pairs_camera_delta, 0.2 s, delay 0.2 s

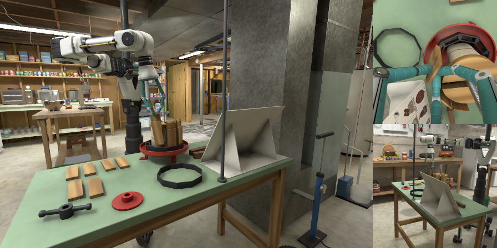R -137 -45 797, 14 96 25, 8 -26 96, 3, tips 0 -10 198, 4 5 198, -4 5 197. Base. Camera 342, -1 -98 -18

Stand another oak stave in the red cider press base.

position x=+2 y=+1 z=+17 rotation rx=+0.4 ry=+0.1 rz=+0.0 grip=+16 thumb thumb_x=+0 thumb_y=+20 thumb_z=-8 index index_x=-21 index_y=-15 index_z=-11 middle middle_x=+20 middle_y=-14 middle_z=-11 | base forward=+0 left=+0 turn_left=+0.0
